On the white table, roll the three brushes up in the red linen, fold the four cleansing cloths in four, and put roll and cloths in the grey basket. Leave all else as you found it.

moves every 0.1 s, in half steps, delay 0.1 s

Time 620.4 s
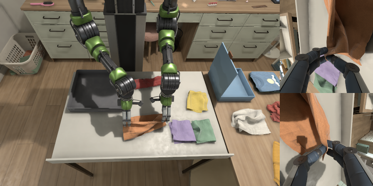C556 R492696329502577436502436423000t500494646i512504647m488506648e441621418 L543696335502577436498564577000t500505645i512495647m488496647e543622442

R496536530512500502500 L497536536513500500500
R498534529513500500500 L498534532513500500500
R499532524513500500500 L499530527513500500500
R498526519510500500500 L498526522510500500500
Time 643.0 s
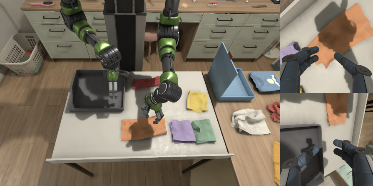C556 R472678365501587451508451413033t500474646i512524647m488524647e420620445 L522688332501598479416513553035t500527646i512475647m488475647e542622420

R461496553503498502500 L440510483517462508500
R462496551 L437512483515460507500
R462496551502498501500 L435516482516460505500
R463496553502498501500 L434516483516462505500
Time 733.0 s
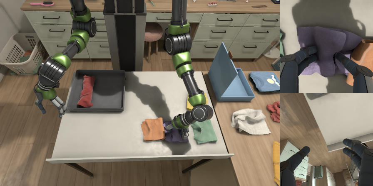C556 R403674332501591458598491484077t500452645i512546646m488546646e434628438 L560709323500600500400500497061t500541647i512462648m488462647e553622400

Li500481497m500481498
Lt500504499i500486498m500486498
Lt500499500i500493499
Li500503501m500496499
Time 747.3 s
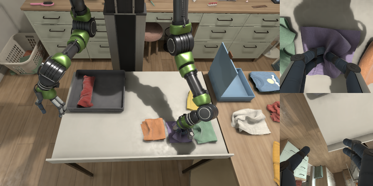C556 R403674332501591458598491484077t500452645i512546646m488546646e434628438 L566709323503600500400503497000t500506645i512490646m488490646e555621400

hold
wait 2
Lt500506499
Lt500510502
Lt500514504
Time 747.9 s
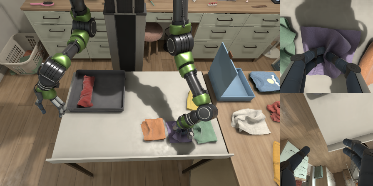C556 R403674332501591458598491484077t500452645i512546646m488546646e434628438 L566709323503600500400503496001t500510645i512492645m488493645e555621400

Lt500516504
Lt500515503
Lt500513502
Lt500513501
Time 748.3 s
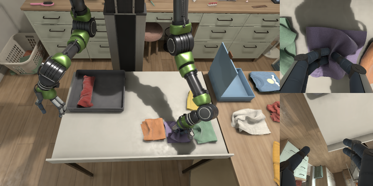C556 R403674332501591458598491484077t500452645i512546646m488546646e434628438 L567709323503600500400503496006t500523648i512500642m488500642e555621400

Lt500513501
Lt500513501
Lt500513500
Lt500513500
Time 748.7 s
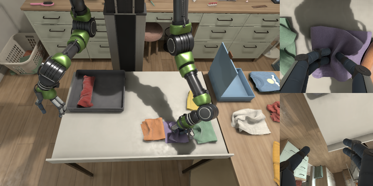C556 R403674332501591458598491484077t500452645i512546646m488546646e434628438 L567709323502600499400502496015t500532648i512500642m488500642e555621399

Lt500513500
Lt500513499
Lt500512499
Lt500512498
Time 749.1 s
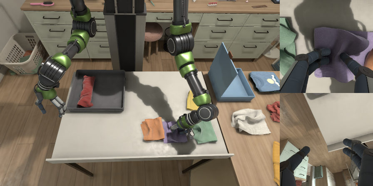C556 R403674332501591458598491484077t500452645i512546646m488546646e434628438 L567709323502600500400502496025t500542648i512501642m488500642e555621399

Lt500510498
hold
hold
L498502503500500500500
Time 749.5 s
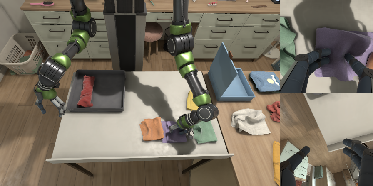C556 R403674332501591458598491484077t500452645i512546646m488546646e434628438 L567709323502600500400502496035t500553646i512501642m488501642e555621399

hold
L499498502
L500490503
L499482502
L498472503
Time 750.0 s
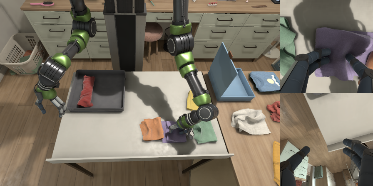C556 R403674332501591458598491484077t500452645i512546646m488546646e434628438 L567708323502600500400502496037t500555645i512501642m488501642e555621400

L498464503
L499470502
L499480502
hold
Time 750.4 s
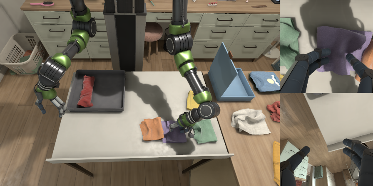C556 R403674332501591458598491484077t500452645i512546646m488546646e434628438 L566704323502600500400502496037t500555645i512501642m488501642e554622402

hold
hold
L493500502t500494501i500476505m500476505
L488500503t500487500i500472505m500472505
L478502503499500502500m500476504
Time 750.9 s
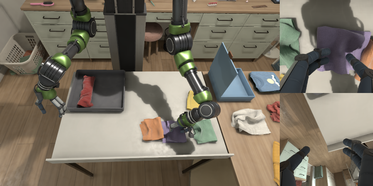C556 R403674332501591458598491484077t500452645i512546646m488546646e434628438 L566703323502600500400502496044t500553646i512491644m488491644e554622402

L473504502500500503500t500489500
L470504502500502503500t500488500
L470504502500502503500t500488500
L476504501t500489500
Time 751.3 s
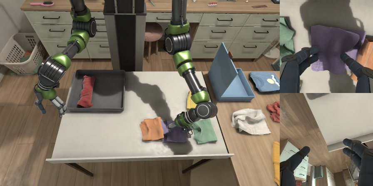C556 R403674332501591458598491484077t500452645i512546646m488546646e434628438 L562704323501600500400501497049t500540646i512474647m488474647e553623402

L482502501t500498499i500503499m500503499
L489500501t500497500i500499500m500499500
Lt500497499i500502499m500502499
Lt500492499i500505499m500504499
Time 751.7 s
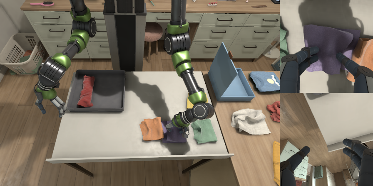C556 R403674332501591458598491484077t500452645i512546646m488546646e434628438 L559705323500600500400500497039t500531645i512474646m488474646e552623403

Lt500499500i500500501m500499500
Lt500500501i500498501
hold
Li500498500
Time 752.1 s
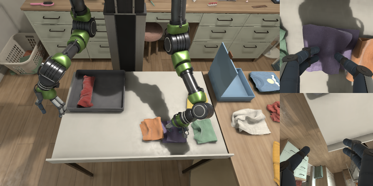C556 R403674332501591458598491484077t500452645i512546646m488546646e434628438 L558705323500600500400500497037t500528645i512474647m488474646e552623403

hold
L500502503
L500508503
L500516503
L500522500
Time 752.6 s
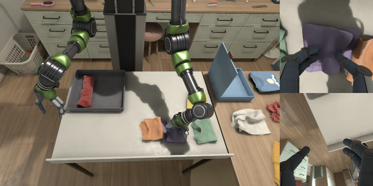C556 R403674332501591458598491484077t500452645i512546646m488546646e434628438 L559706323500600500400500497037t500528646i512473647m488474646e552623402

L500524500
L499524502
L499522502
L500518503
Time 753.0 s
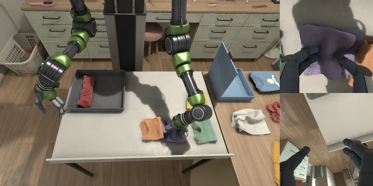C556 R403674332501591458598491484077t500452645i512546646m488546646e434628438 L558709323500600500400500497037t500528645i512473647m488474646e553622401

L500514503500500500500
L500510503m500499501
L500506503
L500504503t500501500
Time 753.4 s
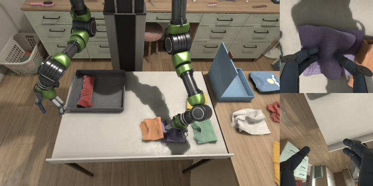C556 R403674333502591458598491484077t500452645i512546646m488546646e434628438 L558709323500600500400500497037t500527645i512473646m488473646e553622400

Lt500501501
Li500499500
Lt500501501
hold
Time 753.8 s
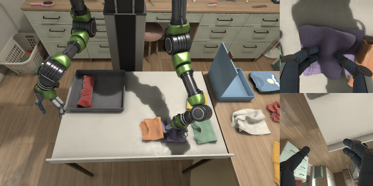C556 R403674332501591458598491484077t500452645i512546646m488546646e434628438 L558709323500600500400500497037t500528645i512473646m488473646e553622401

hold
Lt500496500i500503500m500503500
L503504502t500495500i500504500m500505500
L506504502i500504500
L510504503t500495500i500504500m500505500
L515504504t500495500i500504500m500505500
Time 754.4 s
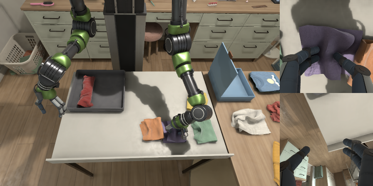C556 R403674332501591458598491484077t500452645i512546646m488546646e434628438 L559709323500600500400500497030t500524646i512477646m488477646e553622400

L516504505t500495500i500504500m500505500
L518504504t500495500i500504500m500505500
L518504504t500495500i500504500m500505500
L518504504t500499500i500504500m500505500
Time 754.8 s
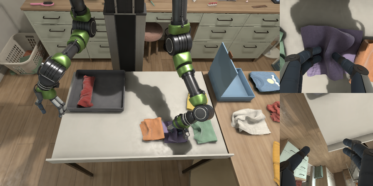C556 R403674332501591458598491484077t500452645i512546646m488546646e434628438 L561709323500600500400500497021t500520646i512481646m488483647e554622400

L515504504i500504500m500505500
L513504503i500504500m500505500
L512504504i500504500m500505500
Lt500499499i500504500m500505500
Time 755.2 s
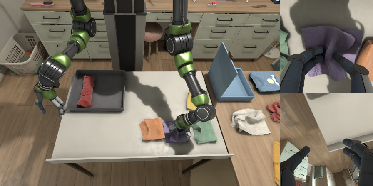C556 R403674332501591458598491484077t500452645i512546646m488546646e434628438 L563709323499600500400499497019t500522646i512486646m488487647e555621399

Li500504501m500505500
Li500504501m500506500
Lt500499500i500505500m500506500
Li500506499m500506499
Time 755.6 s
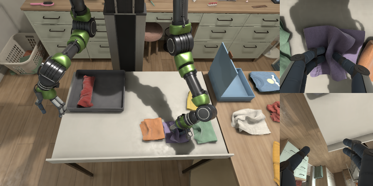C556 R403674332501591458598491484077t500452645i512546646m488546646e434628438 L564709323500600500400500497015t500523645i512489647m488491647e555621399

Li500506499m500507499
Li500505500m500507499
Li500505500
Li500505500
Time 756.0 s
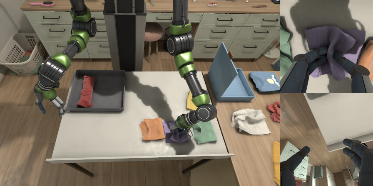C556 R403674332501591458598491484077t500452645i512546646m488546646e434628438 L564709323500600500400500497010t500523646i512495647m488496647e555621399

L499498502t500496499i500502499m500504498
Lt500490497i500506497m500508497
L499494504t500485495i500510495m500511495
L499488504t500485495i500511495m500510495
